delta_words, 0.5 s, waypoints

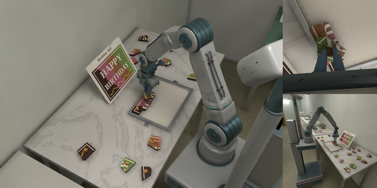R 28 1043 992, 0 100 0, 69 0 -72, 12. Base. Camera 1124, 0 73 68, 100 0 0

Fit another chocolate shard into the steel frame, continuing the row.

R right 35 down 11 away 76 cw 42 close 1
